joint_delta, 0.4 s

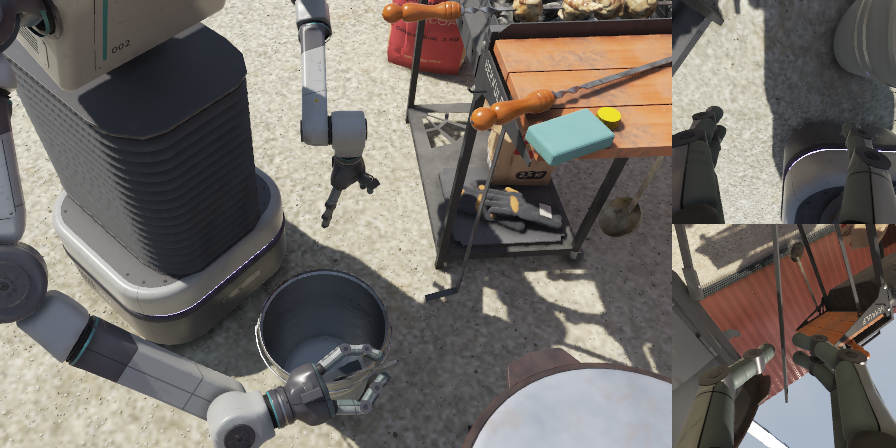R joints 62 33 -77 59 11 49 -32, 739 -101 495, 42 91 0, -82 39 41, 19, tips 0 -19 145, 12 17 146, -12 17 147. L joints 5 38 -38 114 14 -73 136, 374 255 308, 0 0 -100, 0 -100 0, 126, tips 0 75 145, 12 -74 147, -12 -74 147. Torso joints 35. Camera 965 -459 1378, -41 47 -78, 75 66 0

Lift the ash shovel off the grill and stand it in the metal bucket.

R480601505587511515499514t500494500i500506500m500506500 L500500500501500500500500
